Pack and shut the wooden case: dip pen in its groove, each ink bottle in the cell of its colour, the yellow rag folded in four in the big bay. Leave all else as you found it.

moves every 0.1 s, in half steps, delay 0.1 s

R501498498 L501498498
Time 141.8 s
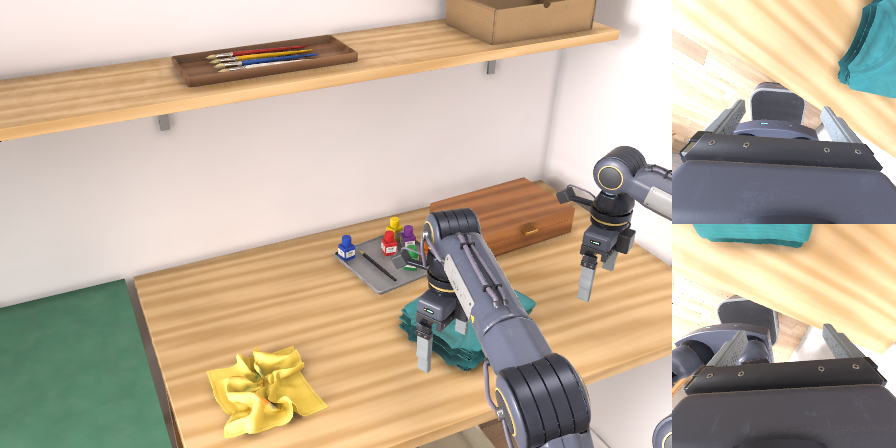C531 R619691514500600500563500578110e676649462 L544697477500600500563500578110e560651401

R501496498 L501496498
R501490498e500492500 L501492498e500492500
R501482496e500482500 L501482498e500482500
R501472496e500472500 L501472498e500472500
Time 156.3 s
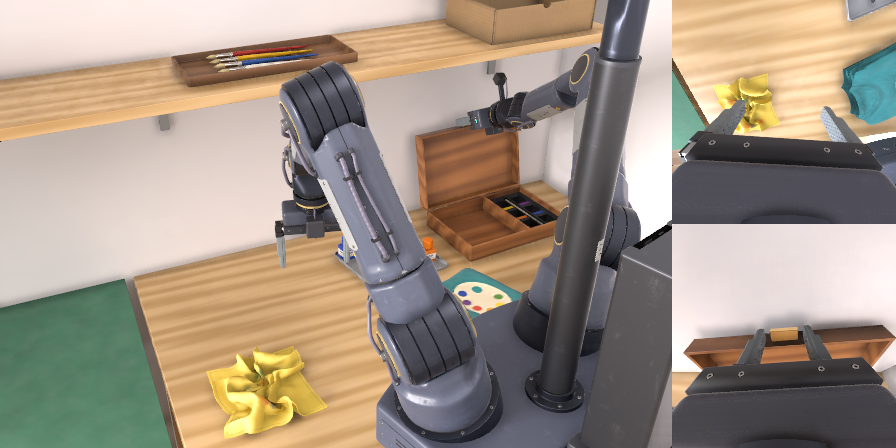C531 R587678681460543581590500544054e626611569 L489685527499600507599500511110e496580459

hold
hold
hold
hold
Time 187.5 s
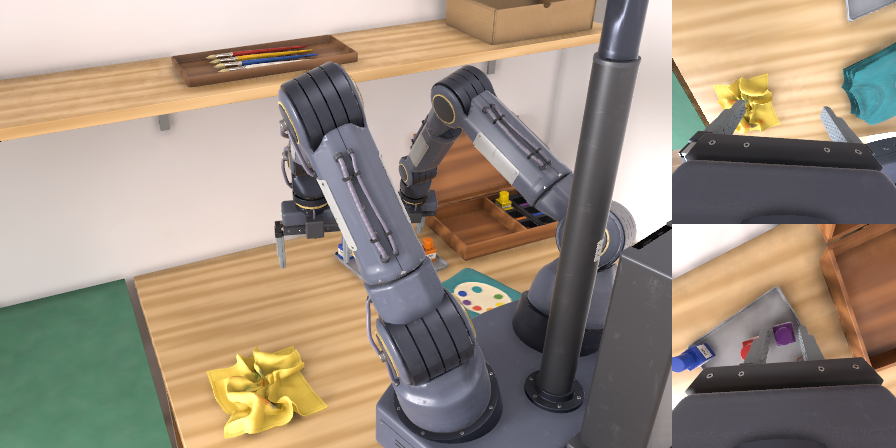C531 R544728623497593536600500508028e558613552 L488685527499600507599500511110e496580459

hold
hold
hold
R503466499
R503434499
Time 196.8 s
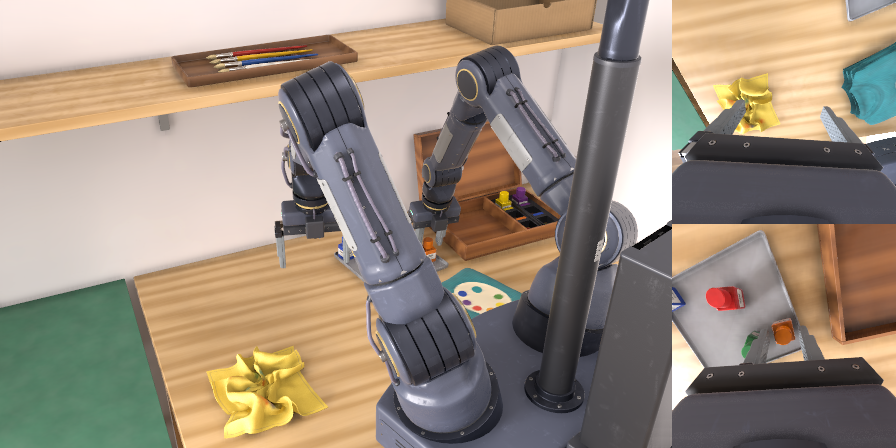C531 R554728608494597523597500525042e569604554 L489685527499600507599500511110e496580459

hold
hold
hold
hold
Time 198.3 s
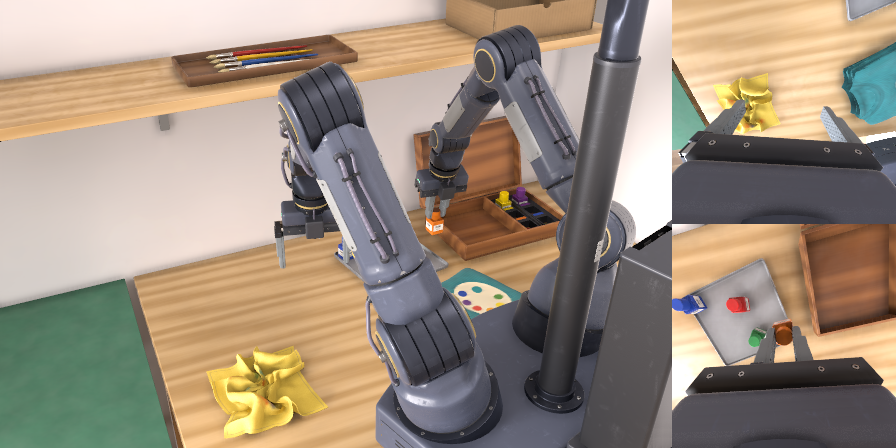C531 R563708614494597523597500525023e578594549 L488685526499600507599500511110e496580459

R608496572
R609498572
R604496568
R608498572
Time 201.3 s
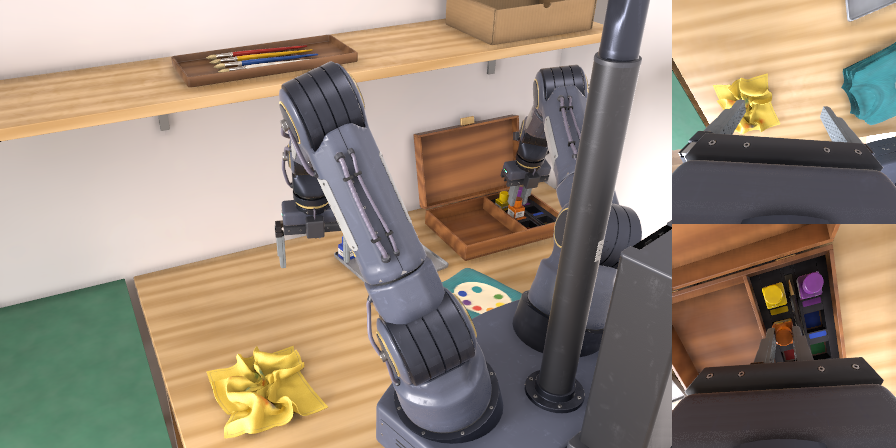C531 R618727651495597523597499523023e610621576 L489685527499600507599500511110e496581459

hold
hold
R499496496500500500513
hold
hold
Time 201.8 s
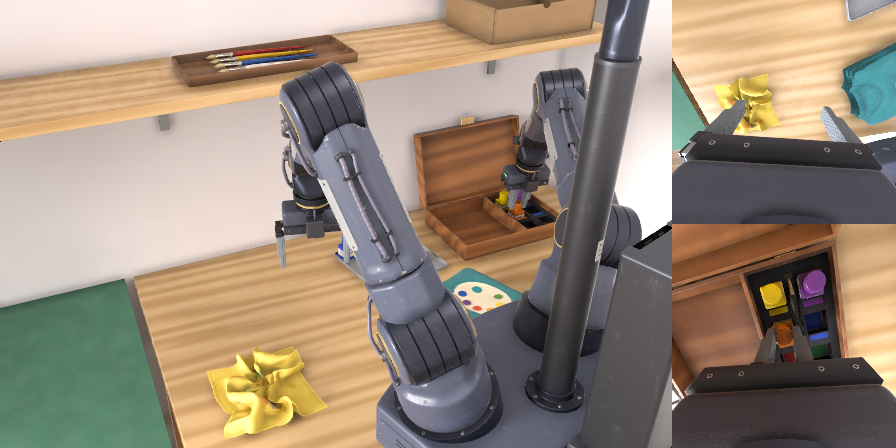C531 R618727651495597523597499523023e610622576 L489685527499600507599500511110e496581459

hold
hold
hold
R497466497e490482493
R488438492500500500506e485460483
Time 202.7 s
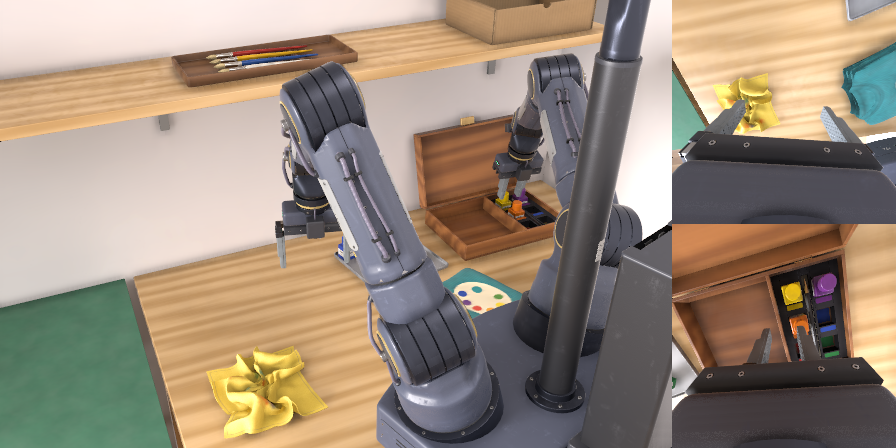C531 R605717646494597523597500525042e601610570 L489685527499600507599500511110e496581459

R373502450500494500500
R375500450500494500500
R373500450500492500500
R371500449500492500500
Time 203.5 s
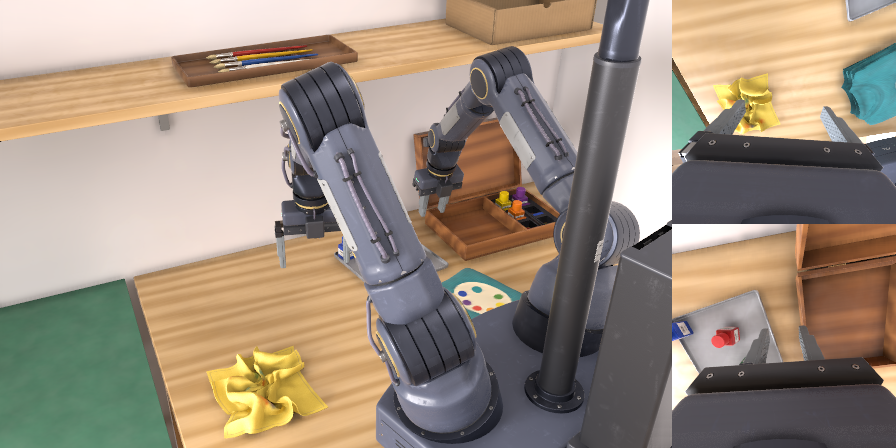C531 R552718626492597523594500534042e571607557 L489685527499600507599500511110e496581459

R375500452500492500500e421520458
R371500449500492500500
R377502451500494500500
R377500451499494502500
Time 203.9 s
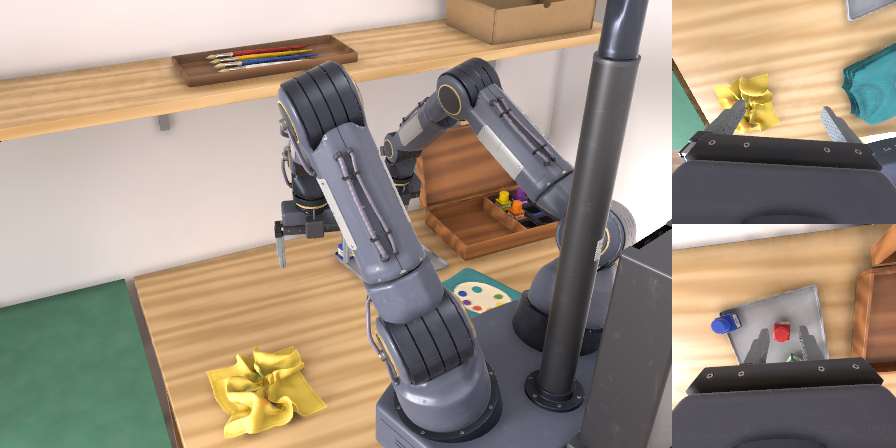C531 R525718617491597522592500538042e555612548 L488685527499600507599500511110e496580459

R397500459501494503500
R429500472502496501500
R459500483
hold
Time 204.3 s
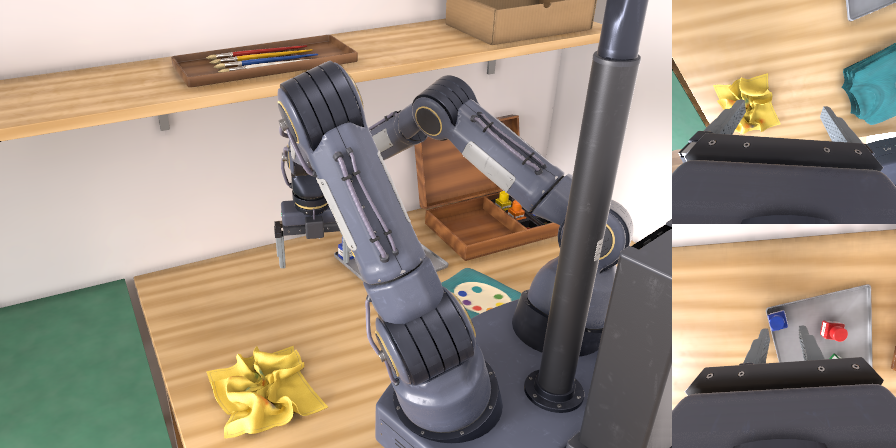C531 R506719609490597522591499542042e548616543 L488685527499600507599500511110e496580459

hold
hold
hold
hold
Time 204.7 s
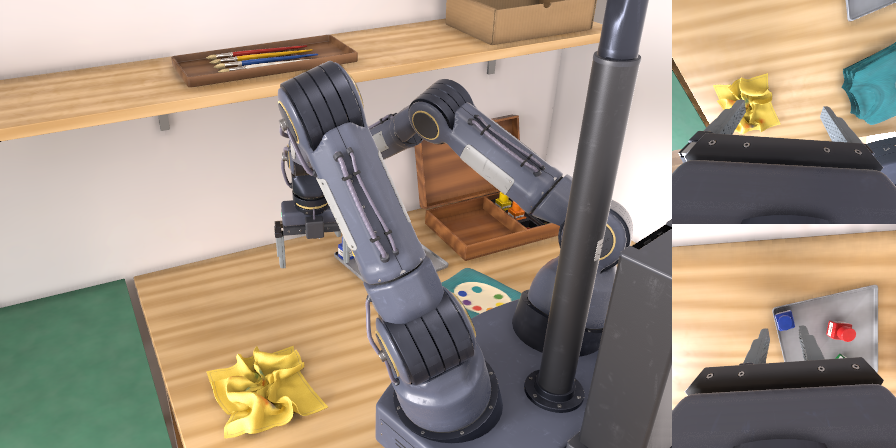C531 R506719609490597522591500542042e548616543 L488685527499600507599500511110e496580459

hold
hold
hold
R504498501
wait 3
R499516510
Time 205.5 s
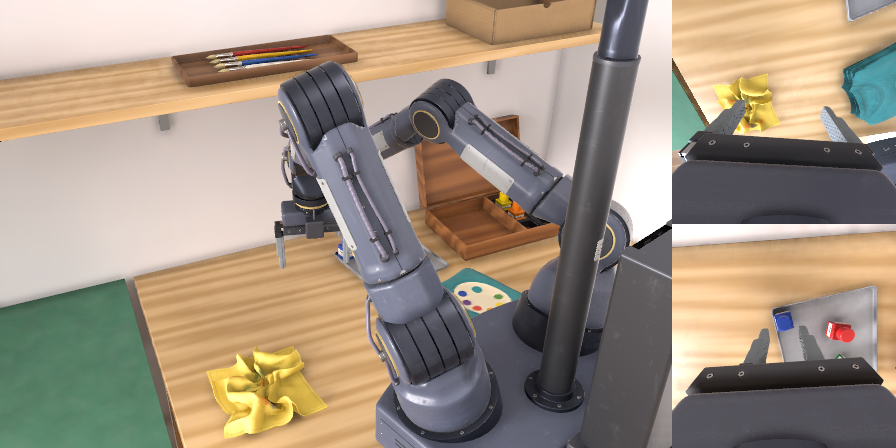C531 R506719610490597522591500542042e548616543 L488685527499600507599500511110e496580459

R496534520500498500500
R497546516
R500542506
R500524500
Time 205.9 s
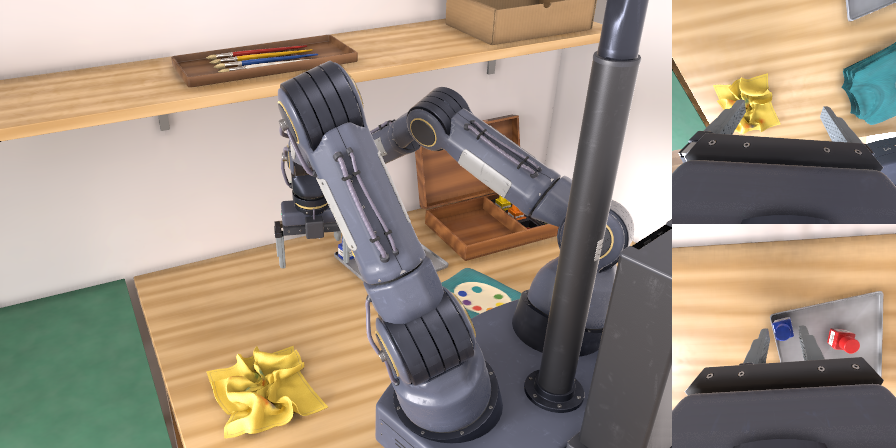C531 R505726613490597522591500542042e547623547 L488685527499600507599500511110e496580459

hold
hold
R503498499
R503498499500500500477
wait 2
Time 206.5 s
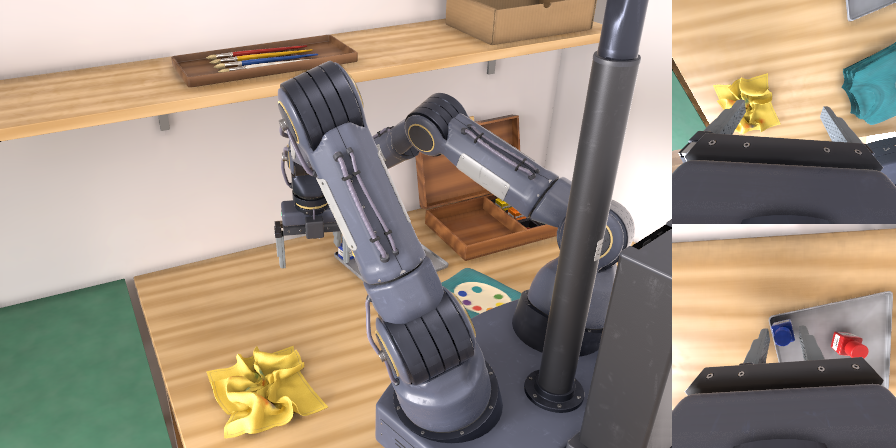C531 R505728613490597522591500542042e546624547 L488685527499600507599500511110e496580459

hold
hold
hold
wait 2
R501468498
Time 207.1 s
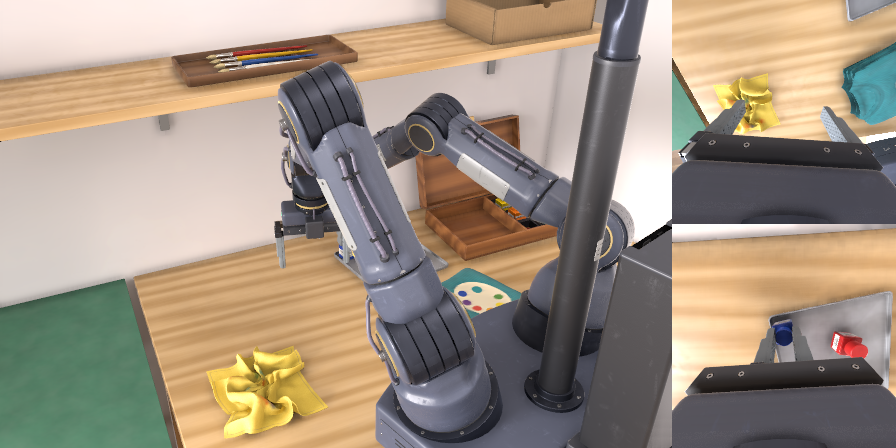C531 R505728613490597522591500542023e546624547 L488685527499600507599500511110e496580459

R503436499
R506408500
R520402504
R557428518500502500500
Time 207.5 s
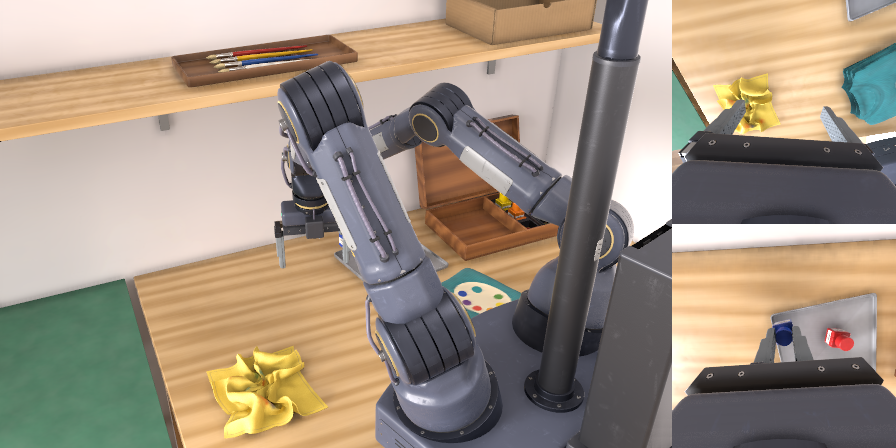C531 R506715613490597522591500542023e550614545 L488685527499600507599500511110e496580459

R599466533500504500500
R621494542498506499500e554470529
R625496543500506500500e555476532
R625498541500506500500e559480533
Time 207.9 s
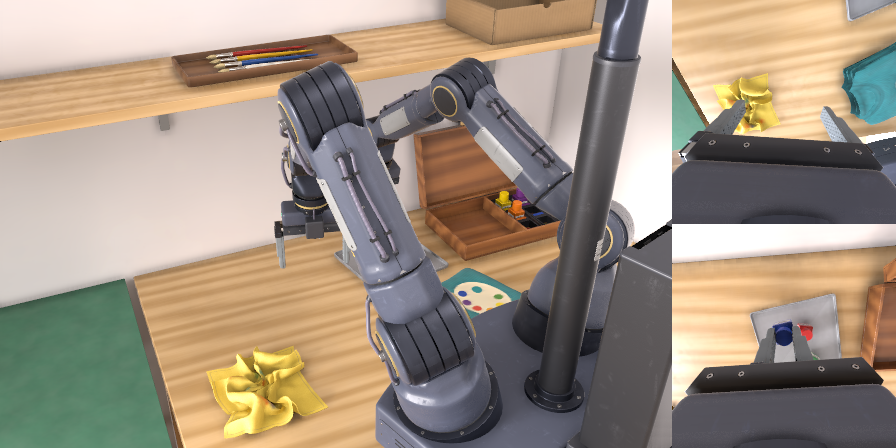C531 R525708620490597522592500540023e562606549 L488685527499600507599500511110e496580459

R622498540500506500500
R625498541500506500500
R623498541500506500500
R625498541500506500500
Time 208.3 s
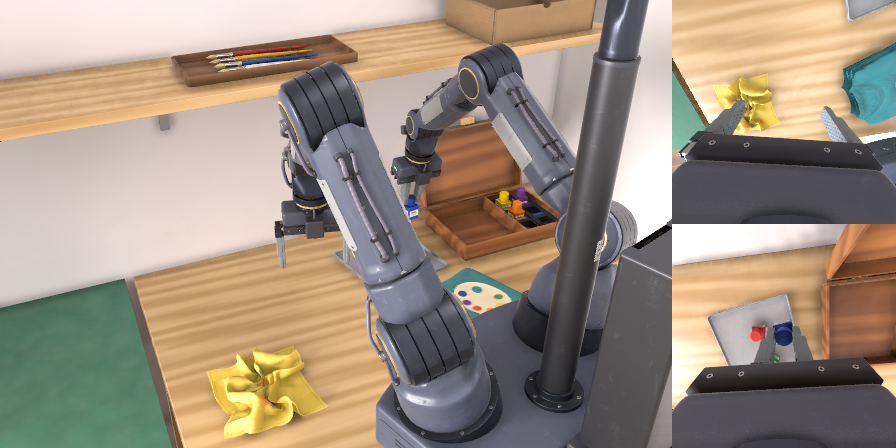C531 R551708628491597522593500536023e575603556 L489685527499600507599500511110e496580459

R625496541501506498500
R623498541501506498500
R623498541500506500500
R622498540500506500500
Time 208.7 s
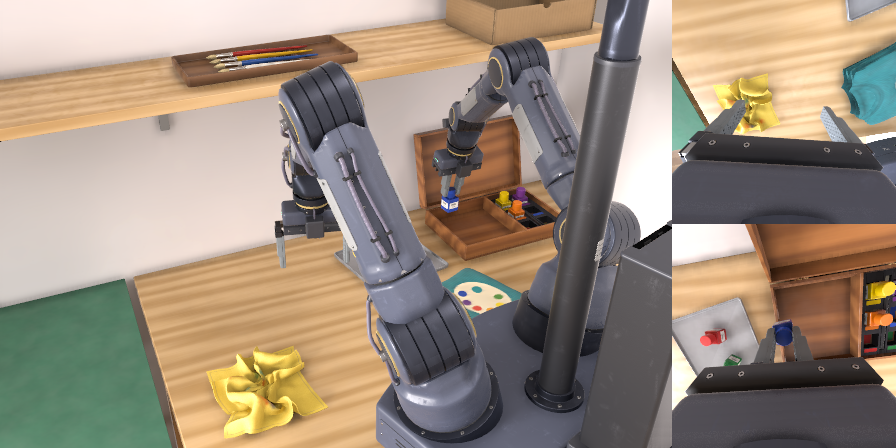C531 R577708637493597523595500532023e590603563 L489685527499600507599500511110e496580459

R625496541502506501500
R622498540502506501500
R623496541e556530528
R622498540500504500500
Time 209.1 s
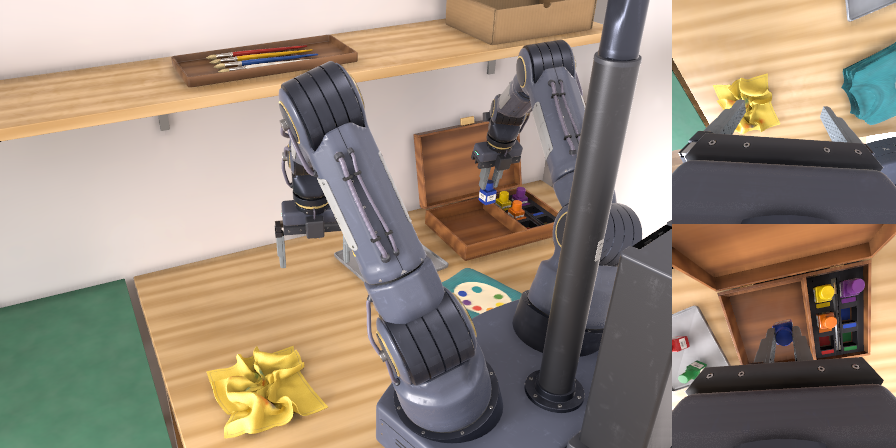C531 R602708646493597523596500528023e603607568 L489685527499600507599500511110e496580459

R622500540501506498500
R608518536501506498500
R589534530502504501500
R552550514502502501500
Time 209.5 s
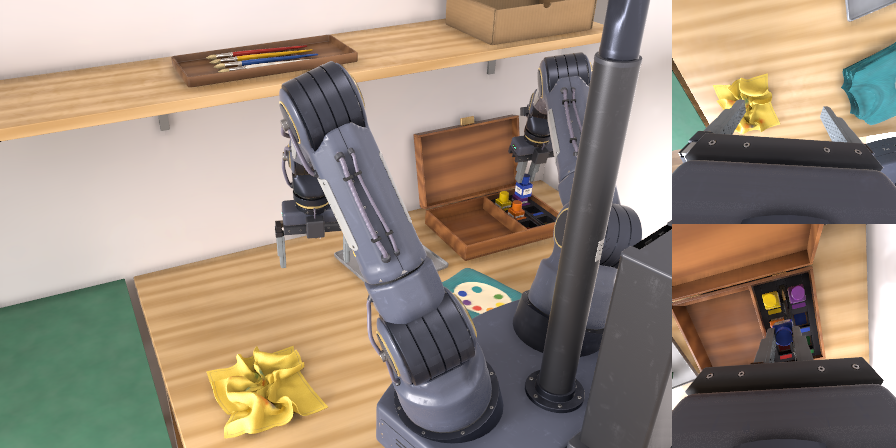C531 R626711654494597523597500525023e614618574 L489685527499600507599500511110e496580459

R520552504
R501534498
R499510497
hold
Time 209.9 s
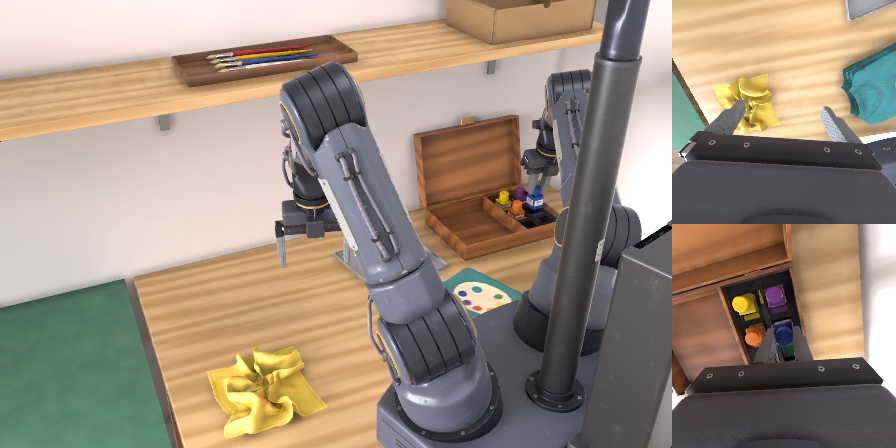C531 R631720656494597524597500524023e616623576 L489685527499600507599500511110e496580459

hold
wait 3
R497496497
hold
hold
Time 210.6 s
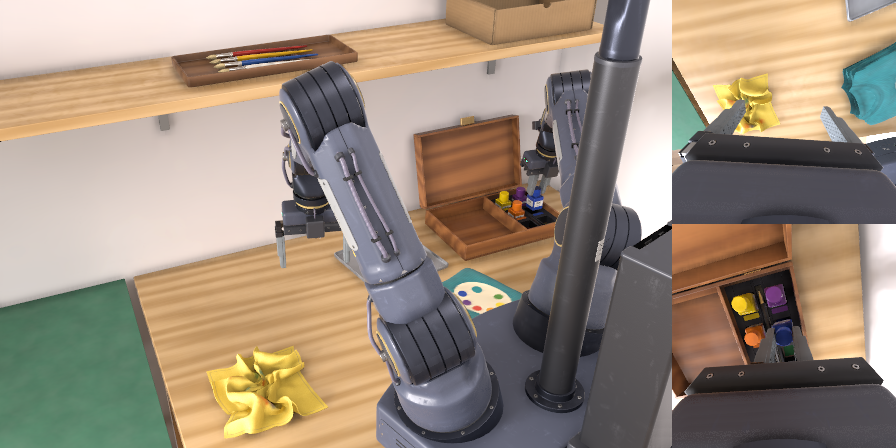C531 R630720656494597524597500524023e616623576 L489685527499600507599500511110e496580459

hold
R499504497500498500500
R499512497500496500500
R501518498500496500500
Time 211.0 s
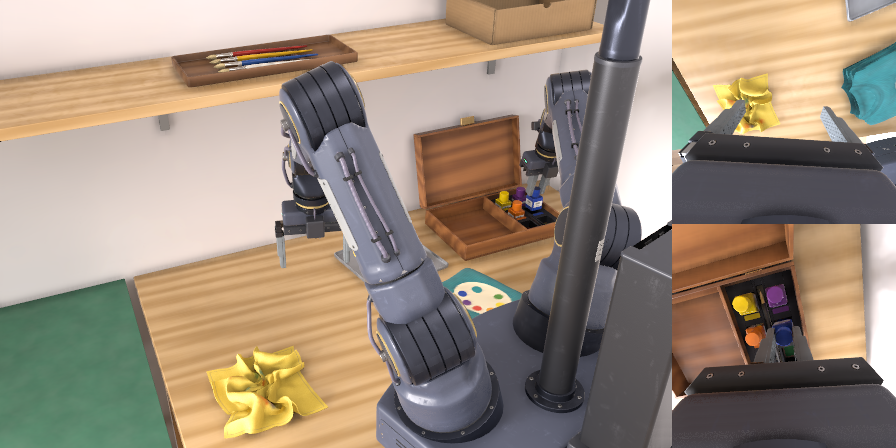C531 R630721656494597524597500525023e616624577 L489685527499600507599500511110e496580459

R501518498
R499524496
R499528496
R499518496
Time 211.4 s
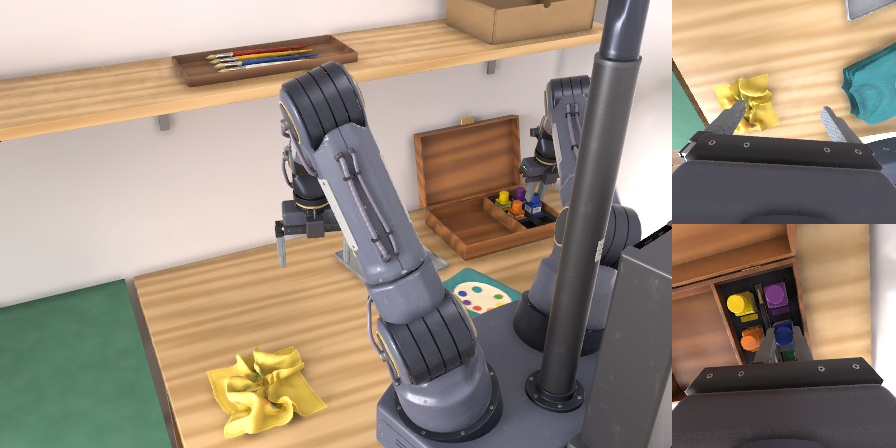C531 R630726656494597524596500526023e617627578 L489685527499600507599500511110e496580459

hold
hold
R499498496498500499513
hold
hold
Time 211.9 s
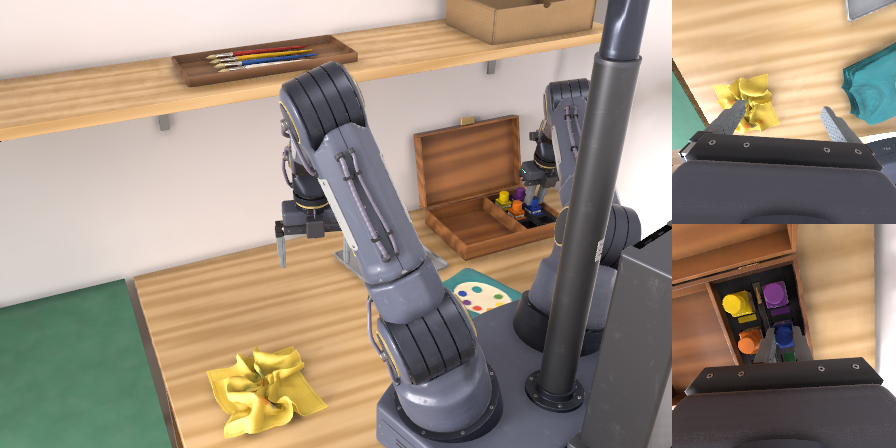C531 R630728656494597523597500526025e616628578 L489685527499600507599500511110e496580459

hold
R501496498
hold
hold
R497464495
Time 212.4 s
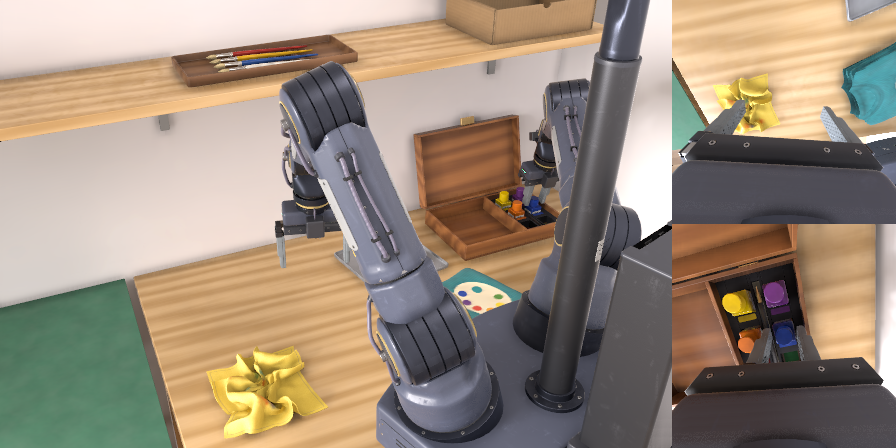C531 R630727656494597523596500526036e616628578 L489685527499600507599500511110e496580459

R488436492502500501506
R449436476502502501500
R409466457
R382486448500504500500
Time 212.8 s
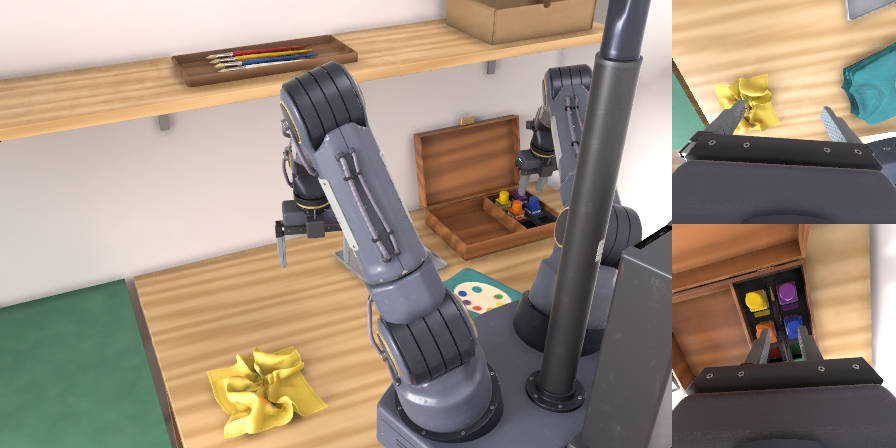C531 R620717651494597524597500525042e611616574 L489685527499600507599500511110e496580459

R377496445500506500500
R372500441e415466471
R372500441498504499500
R372502441498504499500
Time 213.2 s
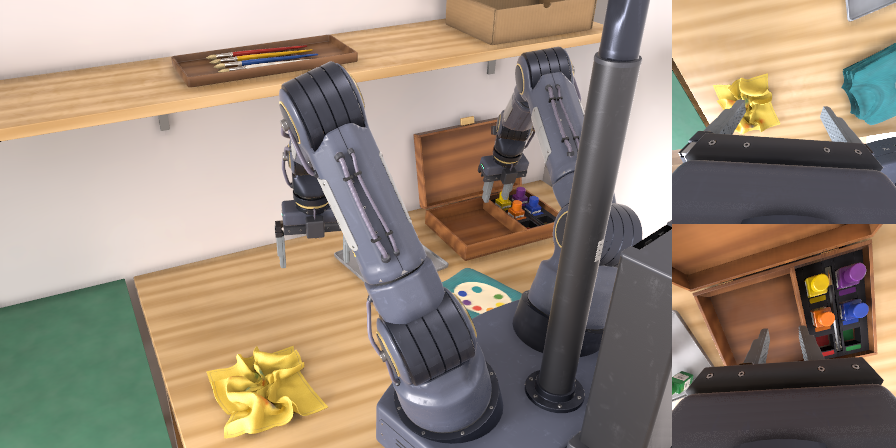C531 R594717640495597524598500522042e594608567 L489685527499600507599500511110e496581459

R373502443500506500500
R375500444
R374500441500504500500
R378502443500504500500
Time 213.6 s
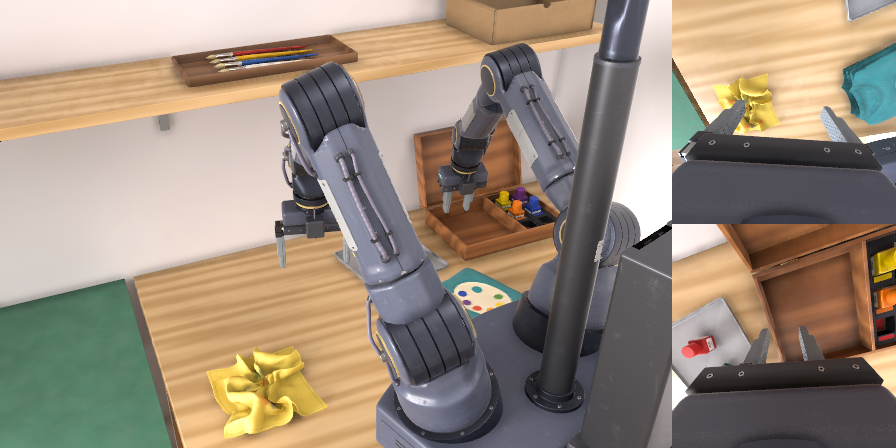C531 R568718629496597524598500519042e577605559 L489685527499600507599500511110e496581459

R375502444499506502500
R375502444
R379500445500504500500
R399500454
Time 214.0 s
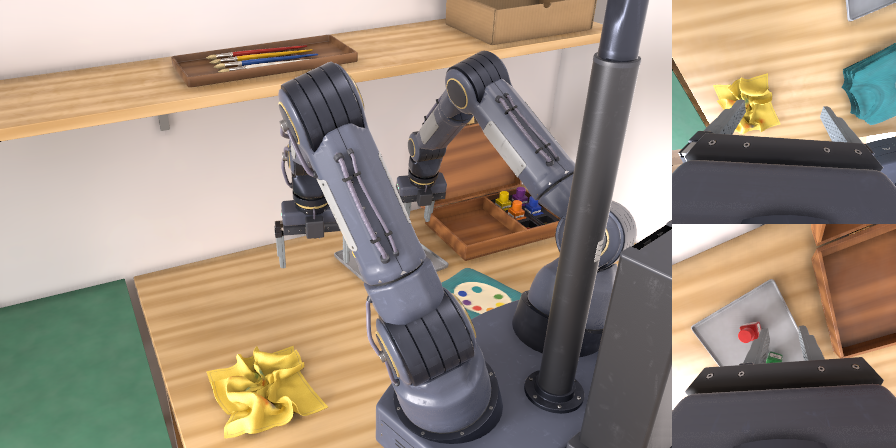C531 R542719618496597524599500515042e560607549 L489685527499600507599500511110e496581459

R427500466500502500500
R464500482
hold
hold
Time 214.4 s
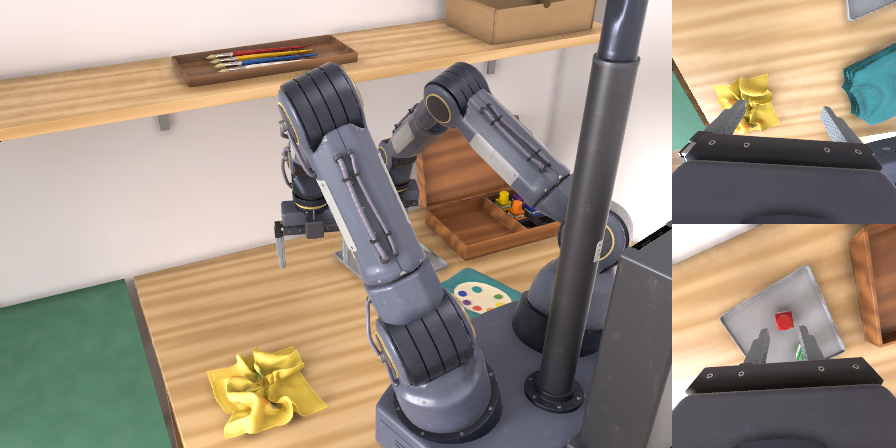C531 R532719613497597524599500514042e554609544 L488685527499600507599500511110e496581459

hold
hold
R501498498
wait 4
R504500501
hold
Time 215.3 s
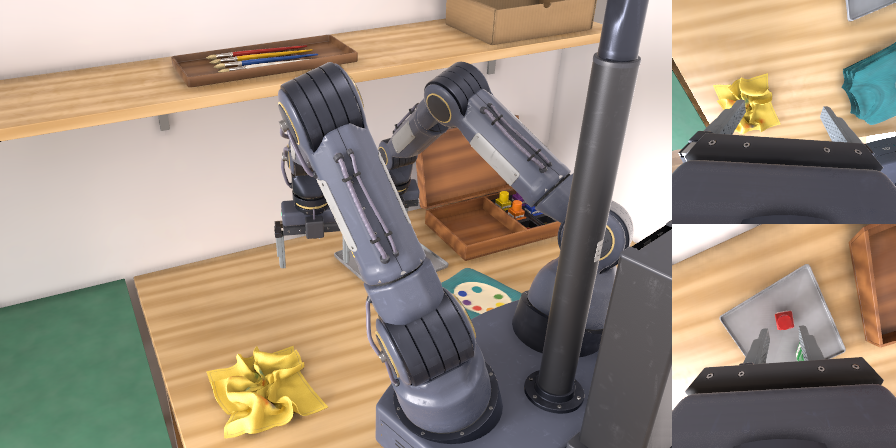C531 R532719613497597524599500514042e554609545 L488685527499600507599500511110e496581459

hold
hold
R501516509500502500500e491520510
R500532519e488536519
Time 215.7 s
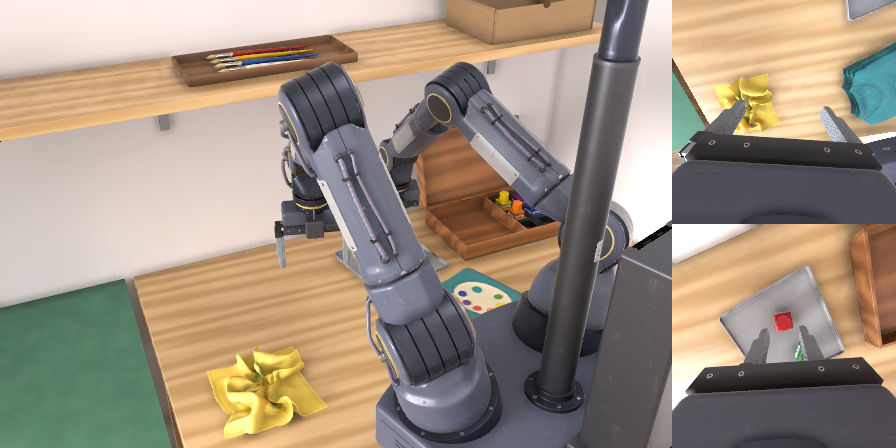C531 R532719614497597524599500514042e554610545 L488685527499600507599500511110e496580459

R501542517e489540522
R501540509
R502524501
R501508498
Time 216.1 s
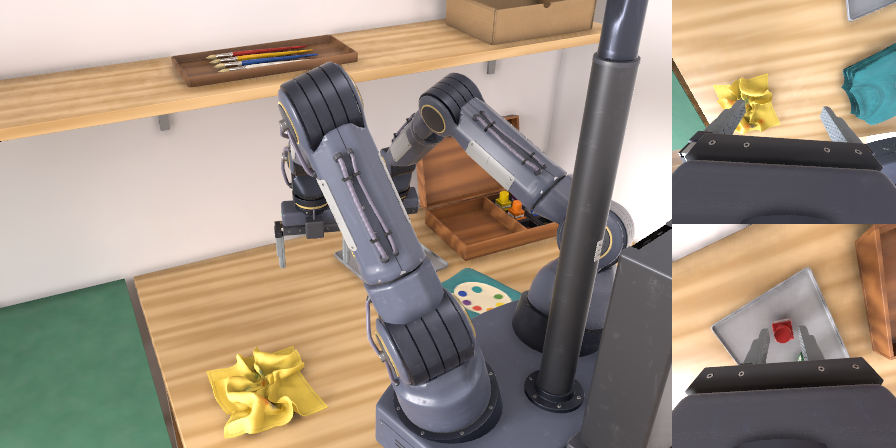C531 R532728617497597524599500513042e552617549 L488685527499600507599500511110e496580459

hold
hold
R501498498500500500477
hold
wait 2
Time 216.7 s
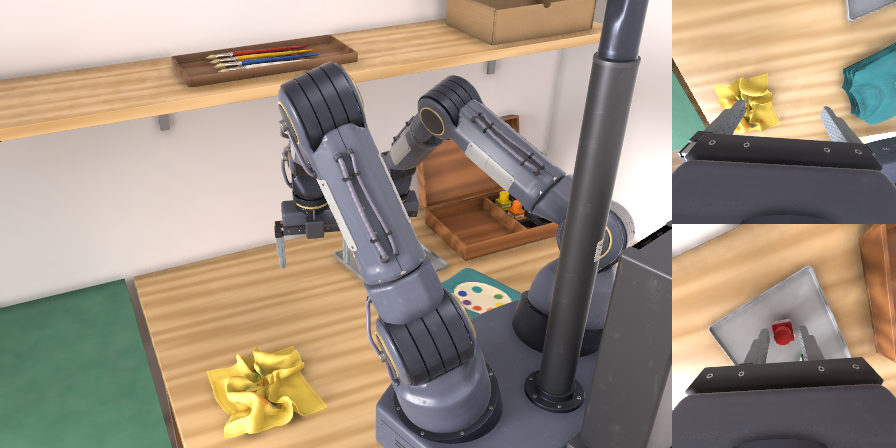C531 R532728617497597524599500513042e552617549 L488685527499600507599500511110e496580459

hold
hold
hold
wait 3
R503468499
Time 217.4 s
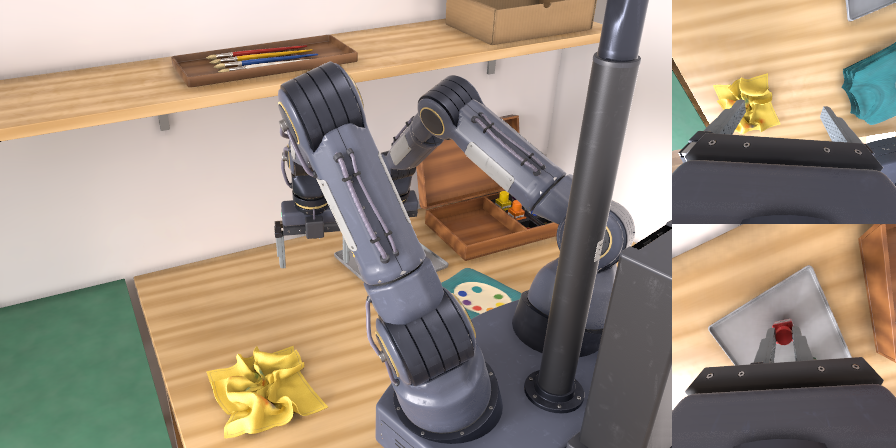C531 R532728617497597524599500513023e552617549 L488685527499600507599500511110e496580459

R503434499
R506404500
R520402502
R561430513500498500500
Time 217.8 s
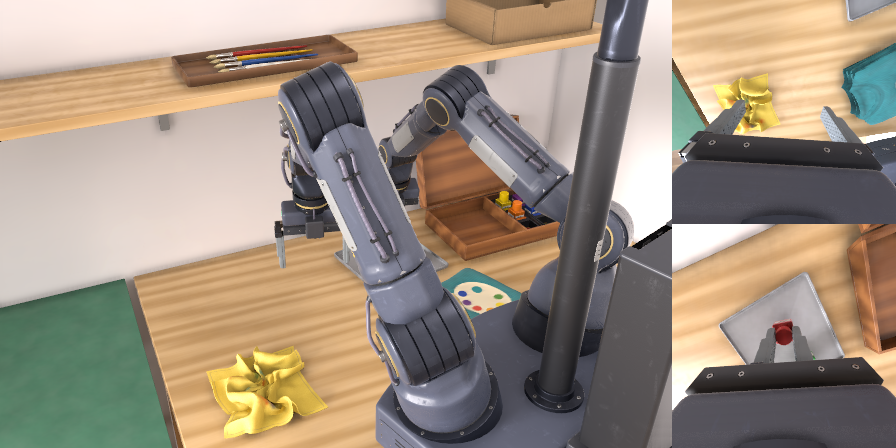C531 R533714617497597524599500514023e556607544 L488685527499600507599500511110e496580459

R602468522500494500500
R628494528500494500500
R630498528500494500500
R630498528500494500500
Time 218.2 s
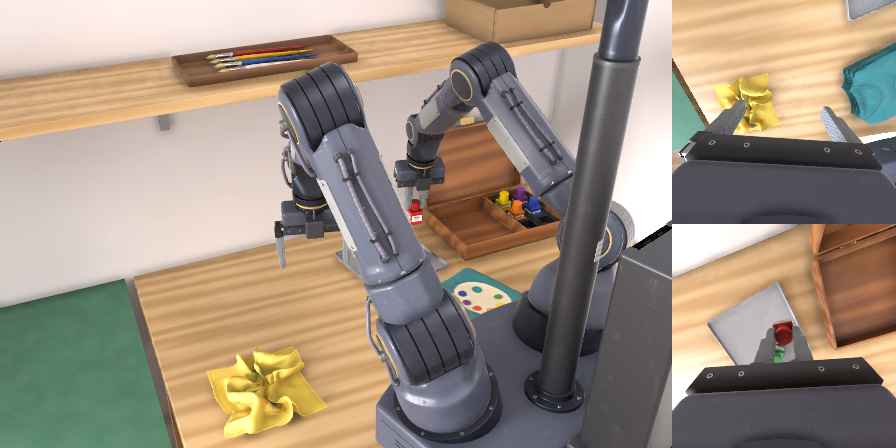C531 R554708622496597524599500517023e572599550 L489685527499600507599500511110e496580459

R630498528500494500500e577490537
R630498528500494500500
R630498528500494500500
R630498528501492498500
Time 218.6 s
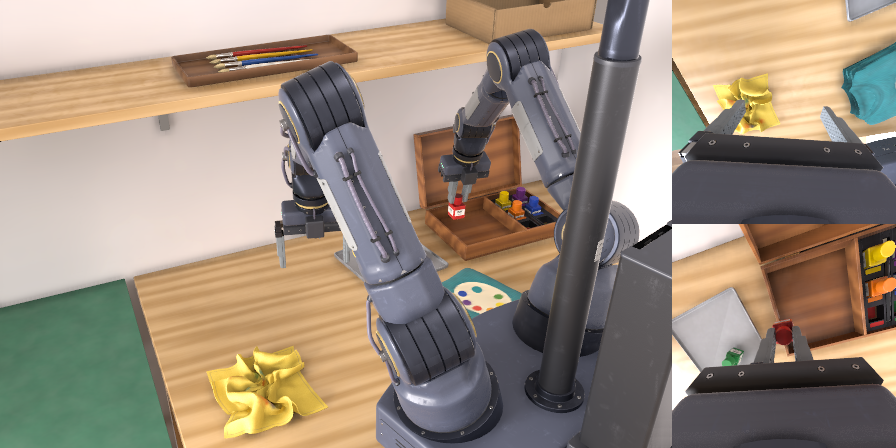C531 R580708628495597523598500522023e589597557 L489685527499600507599500511110e496580459

R630498528501492498500
R630498528500494500500
R626500527500494500500
R612516523500494500500
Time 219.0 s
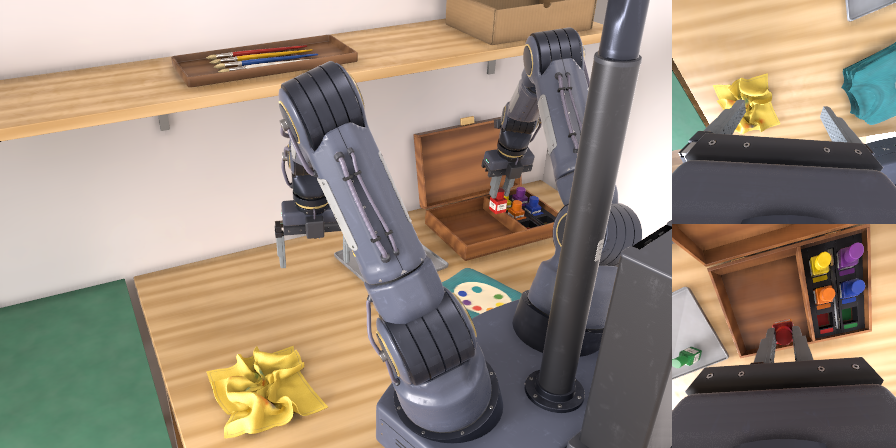C531 R607708634494597523596500526023e606599562 L489685527499600507599500511110e496580459

R599534519
R560550510500498500500
R522554503
R499536497
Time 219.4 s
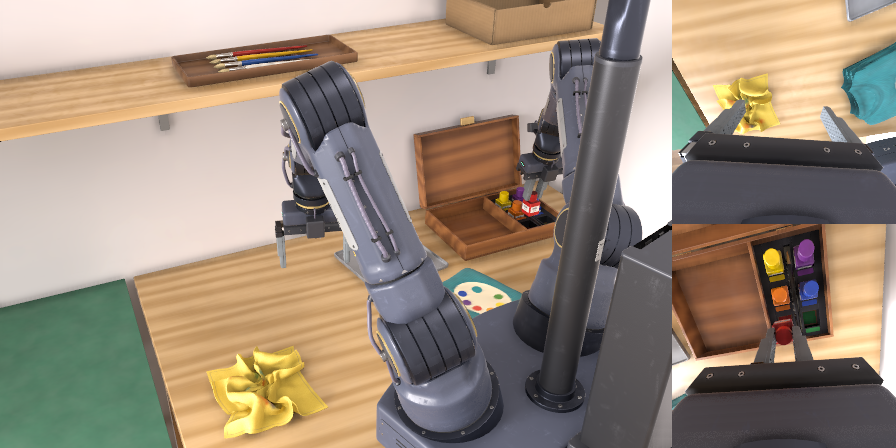C531 R624716637493597522596500529023e614607568 L489685527499600507599500511110e496580459

R496510499
hold
hold
hold
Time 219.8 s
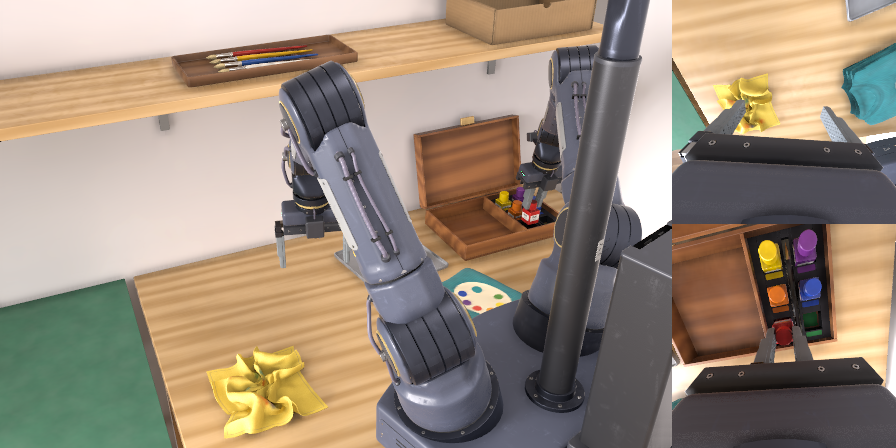C531 R624720637493597522596500529023e614608569 L489685527499600507599500511110e496580459

hold
hold
R497496495
hold
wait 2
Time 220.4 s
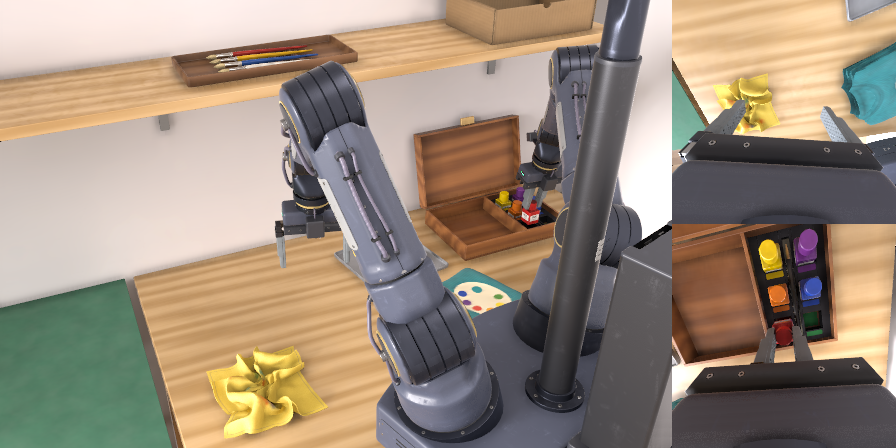C531 R623720637493597523596500529023e614608569 L489685527499600507599500511110e496580459

R501504498502502501500
R500512500502504501500
R501520498e490518512
R501522498e490518512
R499524497e498520512
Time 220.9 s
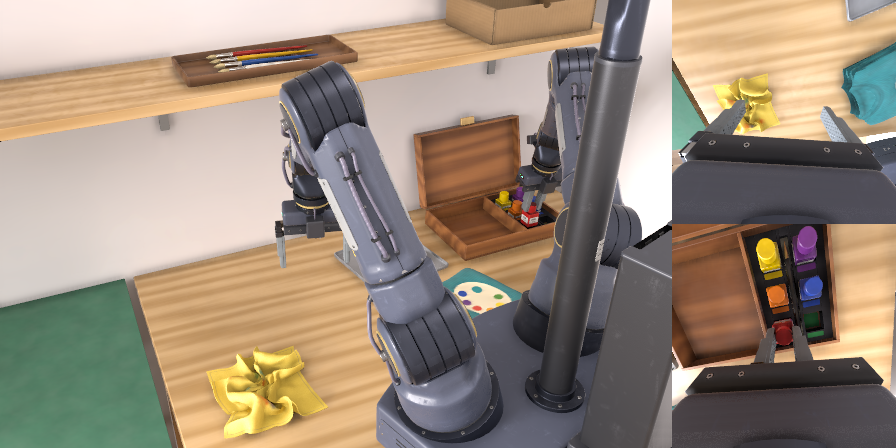C531 R623723637493597523596500527023e613611570 L489685527499600507599500511110e496581459

R501526498
R501518498
hold
hold
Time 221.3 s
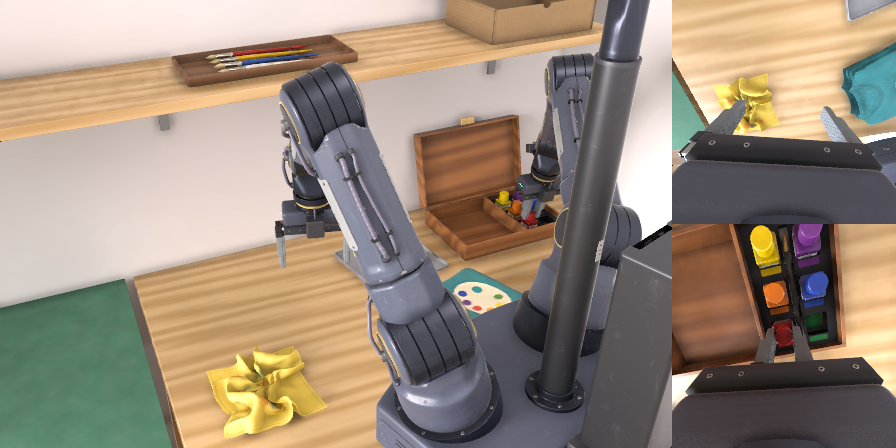C531 R623728638493597523596500527023e614613572 L489685527499600507599500511110e496581459

R499498497500500500513
hold
hold
hold
hold
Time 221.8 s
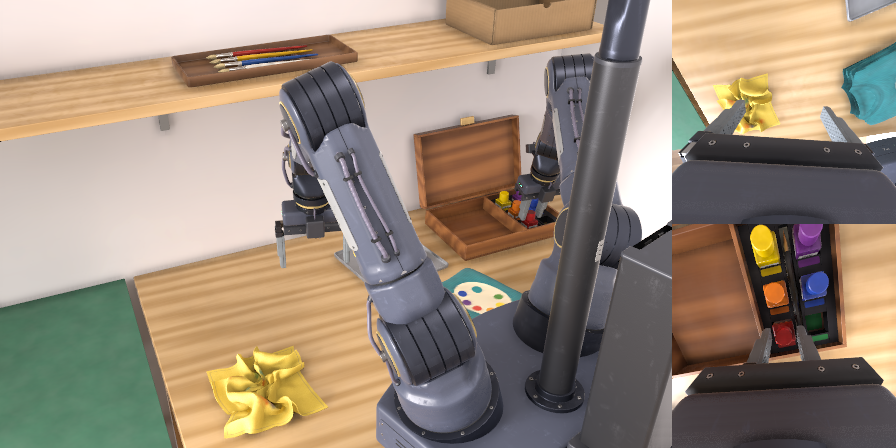C531 R623728637493597523596500527036e613613572 L489685527499600507599500511110e496581459

hold
R499466497
R490438493500500500506
R455438475500492500500
R418462455500484500500
